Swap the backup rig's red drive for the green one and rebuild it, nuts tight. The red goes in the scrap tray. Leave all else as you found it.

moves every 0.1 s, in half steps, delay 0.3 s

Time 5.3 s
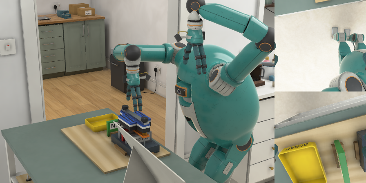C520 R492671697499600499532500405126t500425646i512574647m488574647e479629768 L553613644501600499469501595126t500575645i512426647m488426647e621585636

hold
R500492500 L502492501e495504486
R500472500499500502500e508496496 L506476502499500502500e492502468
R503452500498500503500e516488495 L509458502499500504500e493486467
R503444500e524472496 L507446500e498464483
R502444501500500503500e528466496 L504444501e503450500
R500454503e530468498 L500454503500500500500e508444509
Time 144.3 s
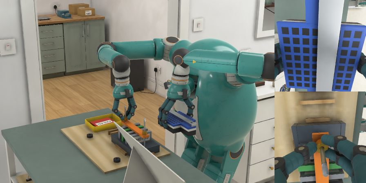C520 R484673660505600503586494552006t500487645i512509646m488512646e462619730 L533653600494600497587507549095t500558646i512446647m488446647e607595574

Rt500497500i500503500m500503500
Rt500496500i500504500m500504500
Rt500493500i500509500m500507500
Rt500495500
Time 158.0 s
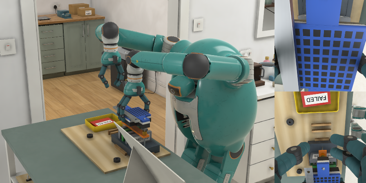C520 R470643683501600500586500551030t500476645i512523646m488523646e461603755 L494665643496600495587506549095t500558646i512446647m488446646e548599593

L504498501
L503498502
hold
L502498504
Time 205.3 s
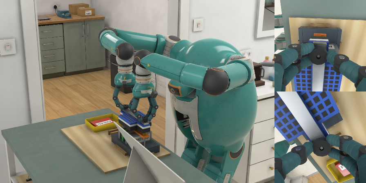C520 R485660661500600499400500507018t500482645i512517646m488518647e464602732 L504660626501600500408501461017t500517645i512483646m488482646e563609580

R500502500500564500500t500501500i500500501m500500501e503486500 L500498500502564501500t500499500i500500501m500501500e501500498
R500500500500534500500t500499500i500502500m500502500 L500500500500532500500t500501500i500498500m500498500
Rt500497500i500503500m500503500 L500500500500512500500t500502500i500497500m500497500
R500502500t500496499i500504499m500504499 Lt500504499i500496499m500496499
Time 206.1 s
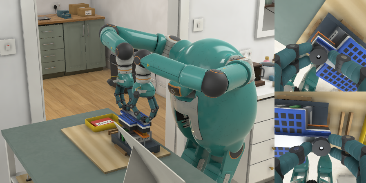C520 R485660660500600500440500580024t500480645i512520646m488521647e465598731 L504660626500600500410500543024t500520645i512480647m488479646e562611580

R502500501498398499500t500490500 L500500497498398499500t500506500
R502500501498388499500t500497501 L501500498498388499500e504486501
R499500502500386500500t500501500 L501500498498386499500
R499500502500386500500i500501500 L501498498497386500500
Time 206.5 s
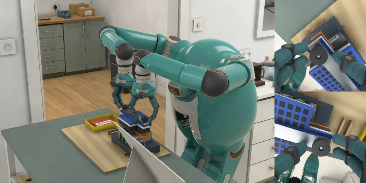C520 R485660660500600500422500562038t500471645i512526646m488527647e465599731 L504660626501600500402501519036t500527645i512474646m488473646e562610581

R500502503500386500500t500502500e496512502 L500502500499386502500
R500500503498386499500 L500500500499386502500
R499498502498386499500 L503500500498386499500e504486501
R497498500500386500500 L503500500498386499500
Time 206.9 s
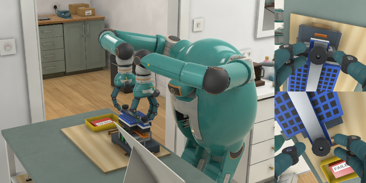C520 R485660661500600500404500471042t500469645i512528647m488529646e464603731 L504660626500600500428500431041t500529645i512471646m488472646e563608581

R497500500500388500500 L500500500500386500500
R500502500500386500500 L503500500500386500500
R500500500500386500500e498506499 L503500500498386499500e502484501
R498500499500386500500 L502500501498386499500
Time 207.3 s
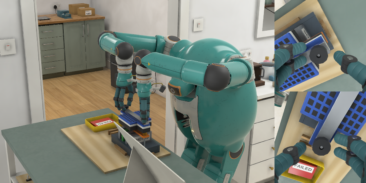C520 R485660661500600500459500409042t500470645i512529647m488529646e463606732 L504660626500600500505500400041t500529645i512471646m488471646e564605581

R497500500500386500500 L500500503498386499500
R498500499500386500500 L500498503498386499500
R498500499500386500500 L500500503497386500500e503484502
R498500499498386499500 L499500502497386500500
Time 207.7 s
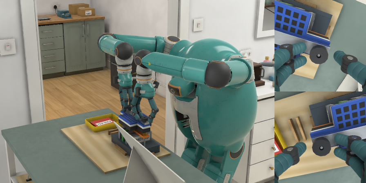C520 R484660661500600500542500409042t500470645i512529647m488529646e463608731 L505660626501600500579499439041t500529645i512471646m488471646e564603581

R498500499498386499500e500504500 L499500502500386500500
R500500497500386500500 L499500502500388500500
R501500498500386500500t500505500i500495500m500495500 L500498500497388500500t500496500i500504500m500505500e502482504
R501502498500388500500 L500500500498386499500
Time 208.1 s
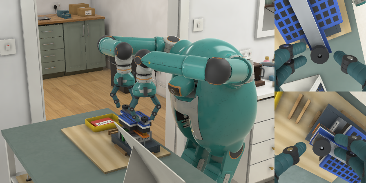C520 R484660661501600499596499473042t500470645i512529647m488529646e463611731 L504660626501600500598499520041t500529645i512471646m488471646e564600582

R501500498500388500500t500505500i500495500m500495500 L499500502500386500500i500504500
R501500498498386499500i500498500m500498500 L499500502497386500500t500499500i500501500m500501500
R501500498498386499500t500507498i500495499m500495499e500504500 L499500502498386499500t500495499i500504499m500504499e500480507
R501500498500386500500t500503500i500498500m500498500 L497500500498386499500t500499500i500501500m500501500
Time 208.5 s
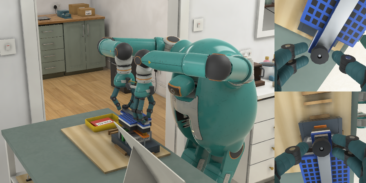C520 R484660660500600500584500554034t500474645i512525647m488525646e463613730 L504660626501600500550500587034t500526645i512474646m488475646e565597582

R500498500499404502500t500506499i500495499m500495499 L498500499497404500500t500496499i500504499m500504499
R502500501498438499500t500503501i500496501m500496501 L500502500500438500500t500495501i500506501m500506501
R502500501500468500500t500503501 L500500500500468500500t500498501i500501501m500500501
R500500500500488500500t500498501i500496501m500502501 L498498499500486500500t500496499i500503499m500503499
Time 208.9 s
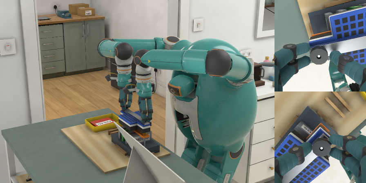C520 R484660660500600500515500599025t500479645i512522646m488521646e463614729 L504660626501600500468501595029t500523644i512477646m488478646e565594584

Ri500494500m500502500 L500500500t500489496i500509497m500509497
Rt500506498i500496498m500495498 Lt500486495i500511496m500512496
R500502500500500500500t500512496i500493497m500490497 Lt500490497i500508498m500509498
R500502500500524500500t500508498i500496498m500493499 L500500500500526500500
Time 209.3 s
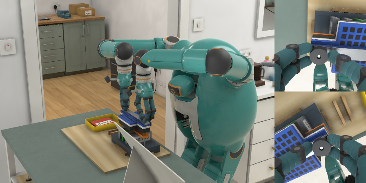C520 R485660660500600500493500600022t500480646i512518647m488520647e463615729 L504660626501600500448500585021t500519645i512481646m488481646e565593584

R500500500500570500500t500507498i500495498m500494499 L502500501500572500500
R499500502502604501500t500508497i500494498m500493498e500488503 L502500501502604501500t500489496i500507498m500509497e501510496
R499500502502614501500t500510496i500493497m500492497 L501500498502612501500i500508498
R500500500500614500500 L501500498502614501500
